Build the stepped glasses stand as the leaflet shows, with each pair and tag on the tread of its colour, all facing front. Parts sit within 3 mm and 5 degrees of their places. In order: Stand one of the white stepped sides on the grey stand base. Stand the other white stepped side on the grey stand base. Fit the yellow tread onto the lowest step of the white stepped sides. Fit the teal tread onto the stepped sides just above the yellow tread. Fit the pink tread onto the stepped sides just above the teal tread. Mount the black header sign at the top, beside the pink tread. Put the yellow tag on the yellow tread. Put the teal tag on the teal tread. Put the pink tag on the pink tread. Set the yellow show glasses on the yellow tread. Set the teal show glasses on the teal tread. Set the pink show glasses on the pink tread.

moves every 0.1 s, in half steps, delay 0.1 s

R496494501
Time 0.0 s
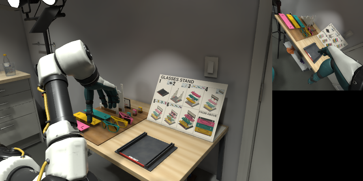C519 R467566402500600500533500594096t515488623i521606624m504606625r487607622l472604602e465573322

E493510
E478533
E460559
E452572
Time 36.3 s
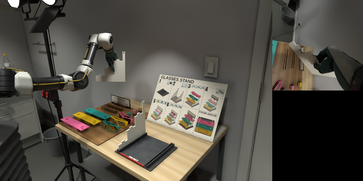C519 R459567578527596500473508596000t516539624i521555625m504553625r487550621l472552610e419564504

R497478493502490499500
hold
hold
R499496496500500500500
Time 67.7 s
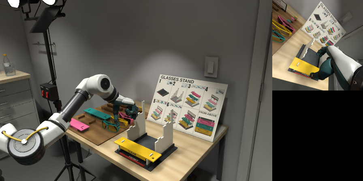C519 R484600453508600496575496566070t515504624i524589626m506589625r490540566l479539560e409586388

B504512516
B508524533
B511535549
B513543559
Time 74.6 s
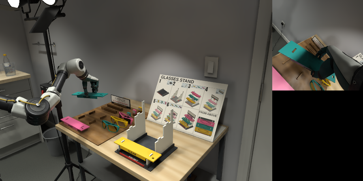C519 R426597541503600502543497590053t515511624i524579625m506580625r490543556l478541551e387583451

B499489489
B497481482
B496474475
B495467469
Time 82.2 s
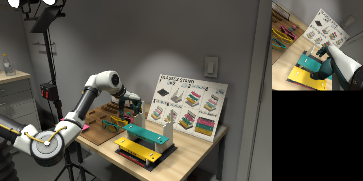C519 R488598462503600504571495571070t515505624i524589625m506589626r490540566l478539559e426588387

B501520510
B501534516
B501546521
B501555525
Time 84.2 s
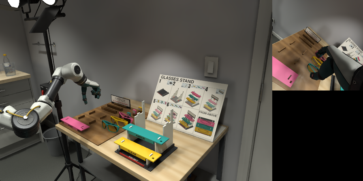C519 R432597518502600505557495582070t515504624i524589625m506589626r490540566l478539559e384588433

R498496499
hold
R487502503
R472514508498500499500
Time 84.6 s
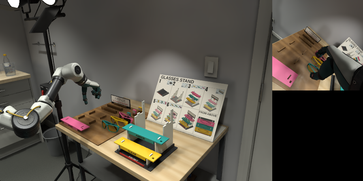C519 R432598518502600505557495582070t515504624i524589625m506589626r490540566l478539559e384588433

R452530514497502497500
R432544522496504499500
R417552522497506497500
R405556520498508499500
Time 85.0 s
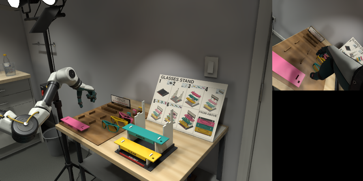C519 R420606522504600502559496581070t515504624i524589625m506589626r490540566l478539559e376599437

R406556513501512498500
R416554508503514500500
R435552503503512503500
R460548501
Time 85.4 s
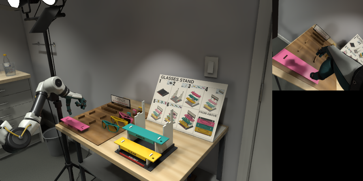C519 R403618524504600504566495575070t515504624i524589625m506589626r490540566l478539559e360615442

R482532500500502500500
R493514499
hold
hold
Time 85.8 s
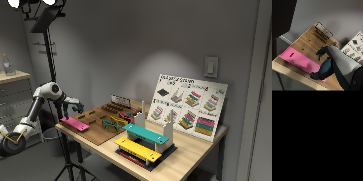C519 R401623524504600504567495574070t515504624i524589625m506589626r490540566l478539559e356618441

R497498500
R497512500
R497528500
R497542500
R499546502t500505500i500495500m500495500
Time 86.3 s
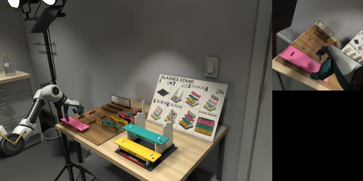C519 R401628524504600503567495574070t515504624i524589625m506589626r490540566l478539559e354619440

R499546502
R499538502i500495500m500495500
R500520500t500504500i500495500m500495500
R498506499t500504500i500495500m500495500
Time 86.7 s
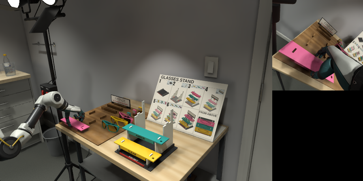C519 R402636525504600503567495575060t515509624i524583625m506584626r490540566l478539559e351621439

Rt500504500i500495500m500495500
Rt500501500i500499500m500499500
Rt500506500i499498500m500497499r500500499l501501499
Rt501513499i499495500m500495499r500500497l501500497
Rt501516498i499493499m500494498l501500497
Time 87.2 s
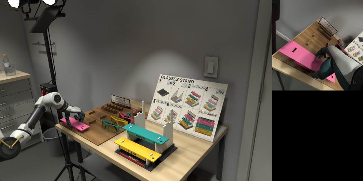C519 R402637525504600504567495574054t515511625i523580626m506580625r490540565l479539558e351621439

Rr500500497l501500497
Rt501515498i500491499m500491498r500500497
Rr500500497l500500498
Rr500500497l500500498
hold
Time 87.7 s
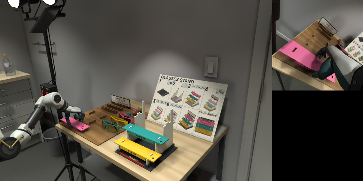C519 R402637525504600504567495575053t515512624i524580625m506580625r490540560l479539555e351621439

Ri499492499m500493499r500501497l500501498
R497484500
R497466500
R506442499500500500500r499501499l500501499
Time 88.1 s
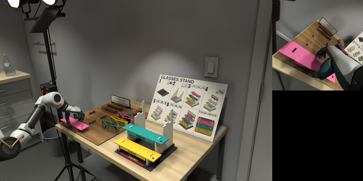C519 R402634525504600504567495574053t515511624i524580625m507580625r490541557l479540552e352621439

R518428497497496500500
R541420495494492501500
R563420490493490502500r500502499l500501499
R582422482492488504500
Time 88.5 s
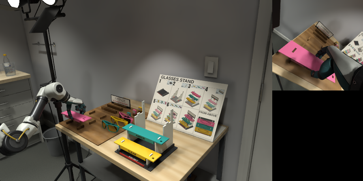C519 R409620524503600500563498577053t515511624i524580625m507580625r490542556l478541551e365611440

R589424475493488505500
R591422466496492505500
R587422461499494504500
R580424457501496506500
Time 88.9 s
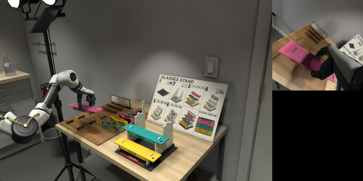C519 R428606517499600497558503581053t515511624i524580625m507580625r490543556l478542551e381593436

R573424456503498505500
R559434460506500505500
R542448468507502504500
R525464479
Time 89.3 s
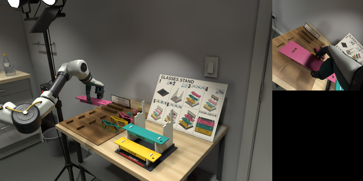C519 R440593509495600500557503582053t515511624i524580625m507580625r490543556l478542551e388580430

R510480491
hold
hold
hold
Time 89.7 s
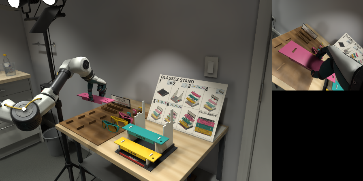C519 R442591508495600501558502582053t515511624i524580625m507580625r490543556l478542551e389578429

hold
R496496499
B502493496
B506481489
B510469482
B513458477
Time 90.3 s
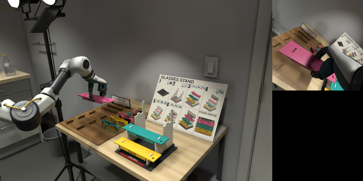C519 R447590504496600501560502580053t515511624i524580625m507580625r490543556l478542551e396578425

B515451473
B516447471
B516446470
B515451472
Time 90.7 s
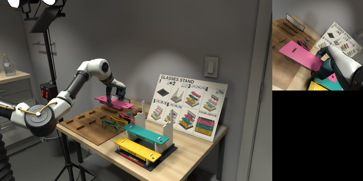C519 R476592486495600501566502575053t515511624i524580625m507580625r490543556l478542551e417578411

B513459476
B510467481
B506480489
hold
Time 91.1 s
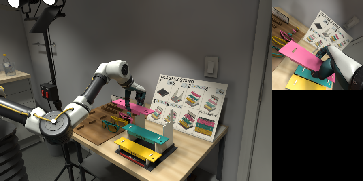C519 R496592470495600502571502570053t515511624i524580625m507580625r490543556l478542551e430578400

hold
hold
hold
hold
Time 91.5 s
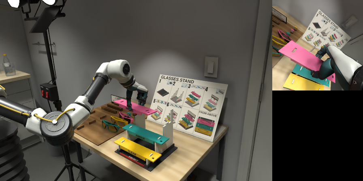C519 R495590470496600501571502570053t515511624i524580625m507580625r490543556l478542551e430578401

hold
hold
hold
R498494499
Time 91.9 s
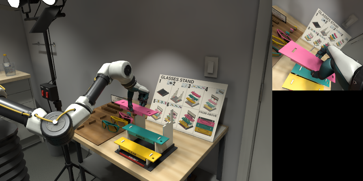C519 R497591469495600502571502570053t515511624i524580625m507580625r490543556l478542551e430578401

R516500496501498498500
R540506491505498496500
R565520487506496494500
R579530483507494492500
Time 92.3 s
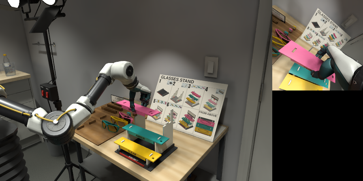C519 R502592468497600503570500571053t515511624i524580625m507580625r490543556l478542551e430579405

R566538485506494494500
R543536490503496495500
R519522495
R504506498499498497500
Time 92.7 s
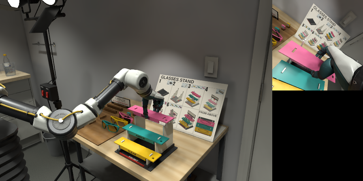C519 R515601466500600506568495574053t515511624i524580625m507580625r490543556l478542551e431580411

hold
hold
hold
R502502501
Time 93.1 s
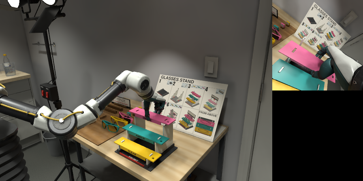C519 R515601465500600506567495574053t515511624i524580625m507580625r490543556l478542551e431580411

R505508503
R502512504
R499510502
R497504498
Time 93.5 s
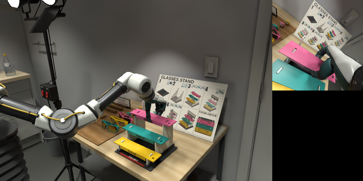C519 R516604466500600506567495574053t515511624i524580625m507580625r490543556l478542551e431581413

hold
hold
hold
R496500500
R496504500
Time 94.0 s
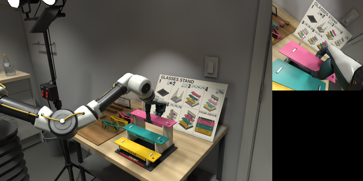C519 R516605466501600506567495574053t515511624i524580625m507580625r490543556l478542551e431581413

R496504500
Rt500512499i500495499m499494499
Rt500504500i500498500m500498500
Rt500499500i500501500m500501500
Rt500497500i500503500m500503500
Rt500495500i500505500m500505500
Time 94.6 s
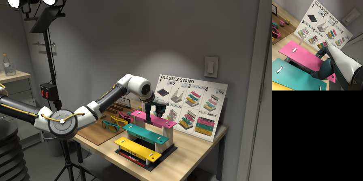C519 R516606466500600506567495574056t515510624i524581625m506581625r490543556l478542551e430581413

Ri500505500m500505500r500498504l500498504
Rt500499500r500499503l500499503
Rr500498507l501498505
R497492498r500499505l501500503
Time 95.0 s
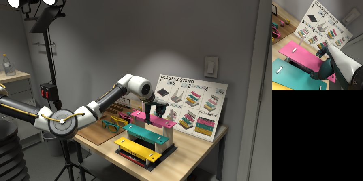C519 R516606466500600506567495574065t515506624i524586625m506586625r490542559l478540554e430581413

R497476498t500501500r500500504l500500503
R497456498t500507500i500494500m500494500r500500503l500499504
R495444501499504502500t500513500i500488500m500488500
R493440505497508505500t500512500i500488500m500488500
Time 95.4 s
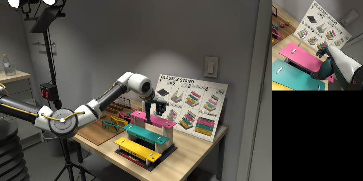C519 R516601466500600506567495574057t515511624i524583625m506583625r490541565l478539559e432579414

R490434510495512509500t500511500i500488500m500488500
R487424511492516509500t500509500i500495500m500495500
R486428508493516508500t500504500i500495500m500495500
R488444505496514507500t500503500i500496500m500496500
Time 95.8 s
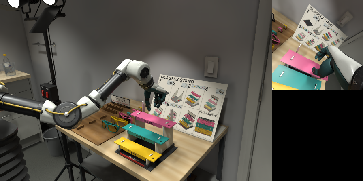C519 R515588468495600503574502567031t515524624i524570625m506570625r490540566l478539560e433574425

R491468500i499498500m500498500
Rt500507499i499497500m500496499r500500499l501501498
Rt500502500i500498500m500498500r500500501l501500500
Ri501500500m499500500r500500501
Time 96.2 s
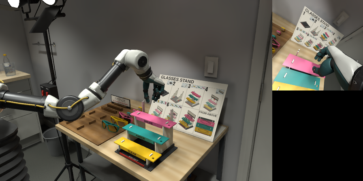C519 R514583468493600502577505564022t515529624i523566625m506566625r490540565l479539559e434572427

R496496500i500501500m500501500
Rt500499500i500501500m500501500 B501500503
B502502513
B505503528
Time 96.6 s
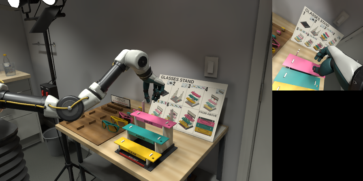C519 R513582470493600502576504564024t515528624i524566625m506566625r490540566l479539560e434572430

B507505542
B510506553
B511508562
B512509569
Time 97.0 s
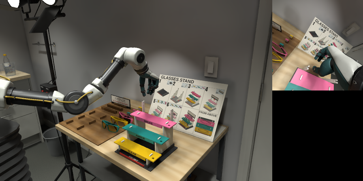C519 R507582501492600501567504574024t515528624i524566625m506566625r490540566l479539560e434572453

B513509573
B513508571
B512508569
B511508564
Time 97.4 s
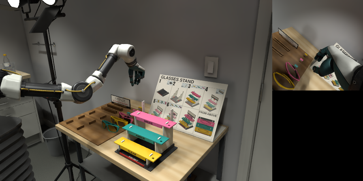C519 R488583549492600499549505587024t515528624i524566625m506566625r490540566l479539560e427572486

B509507554
B507505541
B505503528
B503502513
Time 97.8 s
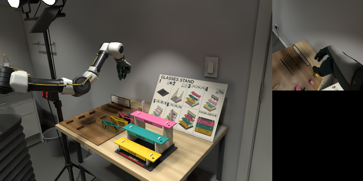C519 R469582579493600498535505593024t515528624i524566625m506566625r490540566l479539560e419572504

hold
hold
hold
hold
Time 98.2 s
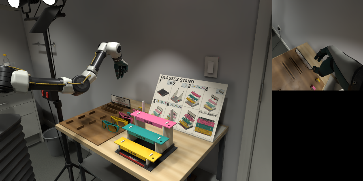C519 R467583580493600498534505594024t515528624i524566625m506566625r490540566l479539560e419572505

hold
R499508505500506500500
R500520512500512500500
R499540522499520498500
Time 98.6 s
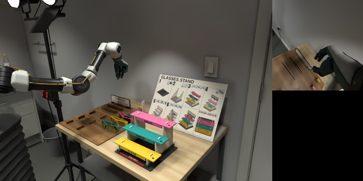C519 R468584581492600498537505593024t515528624i524566625m506566625r490540566l479539560e418573506

R499554531501528497500
R497574539501534495500
R495586542500536493500
R490592538499532491500
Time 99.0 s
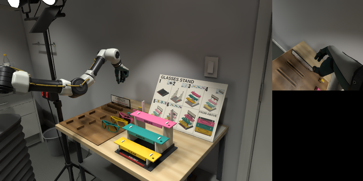C519 R468597588494600499555504584024t515528624i524566625m506566625r490540566l479539560e411579510

R489584529501524490500
R491570517502516492500
R493552508
R497526502
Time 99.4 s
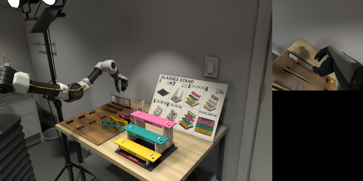C519 R467614594499600500567500574024t515528624i524566625m506566625r490540566l479539560e405586512

hold
R496496498
hold
hold
R498510497500502500500t500503500i500498500m500499500r500500499
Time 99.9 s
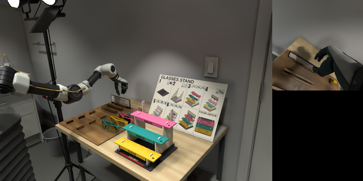C519 R467616595500600500567500574024t515528624i524566625m506566625r490540566l479539560e405586512

R496526498t501507498i499496499m500497499r500500498l500501498
R496540498t500502500i500499500m500499500r500500499l500501500
R496542498t500505499i500497499m500497499r500500499l500500499
R498538497t499501501i500497500m500496500r500500501l500500501
